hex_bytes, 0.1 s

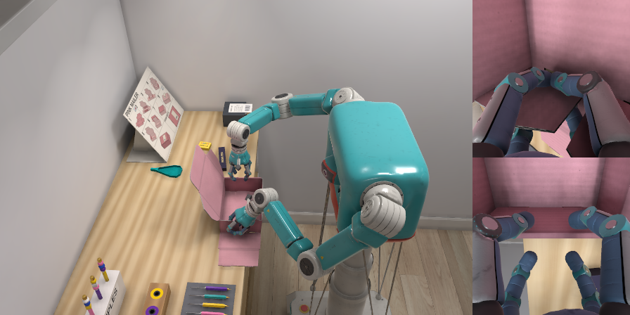R -46 1255 1391, -1 100 -6, -67 4 74, 47, tips 0 -30 123, 31 0 123, 0 31 123, -30 0 123. L -85 1326 1164, -62 79 3, 60 45 66, 1, tips 0 6 122, 7 0 122, 0 -8 122, -8 0 122. Base. Camera 2196, -3 64 77, 100 5 0

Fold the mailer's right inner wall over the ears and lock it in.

7FB7F57E48008008009FD800800800800800800800800800800800800800800800800800800FFF800800800800800800800800800800800800800800800
